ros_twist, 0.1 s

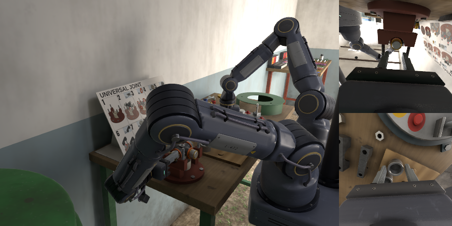R 410 -226 892, 0 0 -100, -86 -51 0, 52. L 421 210 960, 1 -100 1, 100 1 -1, 37. Base. Camera -25 840 1375, 54 -77 -34, -82 -58 1

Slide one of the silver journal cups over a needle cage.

right_twist: {linear: {x: 0.000, y: 0.000, z: 0.000}, angular: {x: 0.00, y: 0.00, z: 0.00}}
right_gripper: {position: 0.012}
left_twist: {linear: {x: 0.000, y: 0.000, z: 0.000}, angular: {x: 0.00, y: 0.00, z: 0.00}}
left_gripper: {position: 0.054}
cmd_vel: {linear: {x: 0.000, y: 0.000}, angular: {z: 0.00}}
